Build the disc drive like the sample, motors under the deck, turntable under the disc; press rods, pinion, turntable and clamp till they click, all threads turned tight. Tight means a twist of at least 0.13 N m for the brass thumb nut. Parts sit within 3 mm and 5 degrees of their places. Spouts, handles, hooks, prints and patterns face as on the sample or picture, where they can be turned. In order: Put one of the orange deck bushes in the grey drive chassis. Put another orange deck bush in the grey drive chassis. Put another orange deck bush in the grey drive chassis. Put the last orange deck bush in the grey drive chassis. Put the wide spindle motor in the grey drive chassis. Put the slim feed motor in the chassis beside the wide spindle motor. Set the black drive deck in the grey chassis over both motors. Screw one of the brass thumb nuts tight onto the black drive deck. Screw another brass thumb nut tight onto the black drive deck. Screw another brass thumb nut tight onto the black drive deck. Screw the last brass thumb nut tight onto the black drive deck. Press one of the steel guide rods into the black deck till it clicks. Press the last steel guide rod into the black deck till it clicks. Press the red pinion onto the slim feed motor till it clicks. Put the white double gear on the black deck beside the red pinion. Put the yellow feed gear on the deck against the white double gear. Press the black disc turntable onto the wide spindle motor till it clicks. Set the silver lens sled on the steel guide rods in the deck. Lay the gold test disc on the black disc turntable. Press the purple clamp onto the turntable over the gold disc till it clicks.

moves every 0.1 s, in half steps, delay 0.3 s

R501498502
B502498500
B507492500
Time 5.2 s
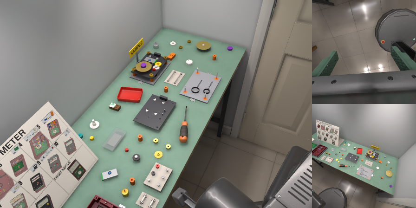C547 R522671291500600500562500579110e594568330

B514485500
B521477500
B528470500
R500500504 B533465499
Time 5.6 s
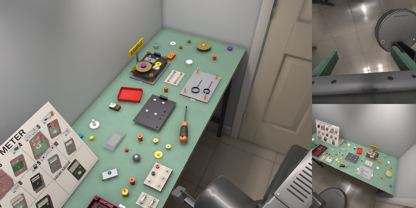C547 R522671294500600500562500579110e594568334

B537460499
B541456500
B544453500
B545452499
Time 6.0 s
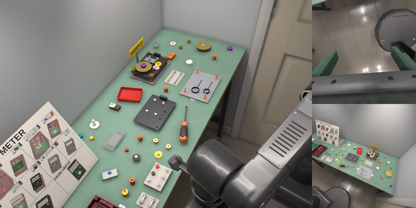C547 R520671316500600500562500579110e592568355

B545451499
B545452500
B543454500
B540457500
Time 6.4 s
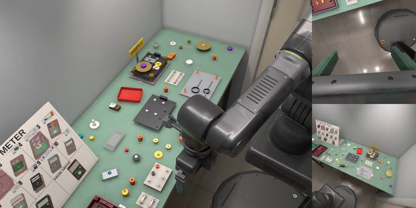C547 R518671345500600500562500579110e589568383

B536461500
B531466499
B525473499
B519479500
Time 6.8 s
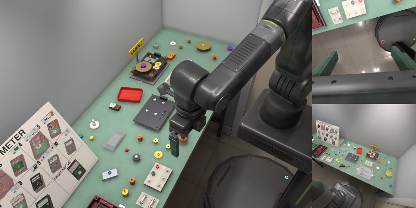C547 R516671371500600500562500579110e587568409

B513486500
hold
hold
hold
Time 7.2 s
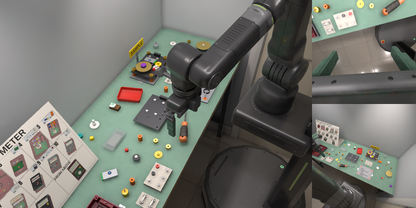C547 R515671384500600500562500578110e586568423

hold
hold
R491504500500494500460
R475512494500484500460
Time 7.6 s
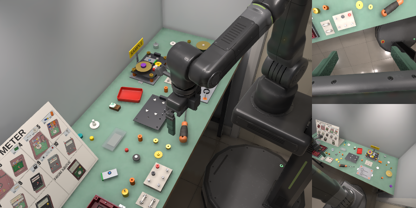C547 R514671384500600500562500578110e586568423

R451524485500472500460
R433536480500462500500
R419548474500454500500
R412556473498450501460
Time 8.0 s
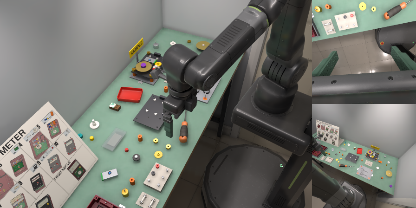C547 R509674382500600500552500585110e581570419

R410562474498448501462
R415568474499448503500
R420576476501450502500
R427580477500450500500
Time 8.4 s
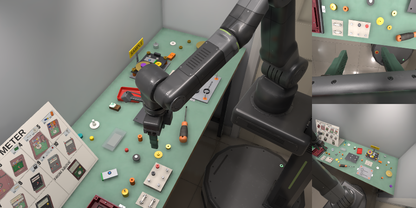C547 R490686376501600500518500598064e563581409

R441586482498448501500
R454586486499450503500
R472576491499458503500
R487562495498466501500
